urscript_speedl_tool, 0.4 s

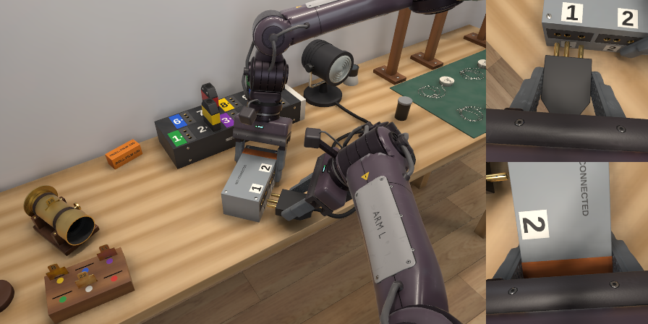R 5 578 612, -11 94 -32, -94 0 33, 75. L 68 555 501, -60 77 20, 32 0 95, 51. Camera 600, -3 67 74, 100 5 0

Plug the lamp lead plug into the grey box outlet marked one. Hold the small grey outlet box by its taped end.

speedl(in_tool([-0.004, 0.000, 0.006, 0.00, 0.00, 0.00]), a=5) # right
rq_move(104) # right
speedl(in_tool([0.006, 0.000, 0.005, 0.00, 0.01, 0.00]), a=5) # left
rq_move(159) # left
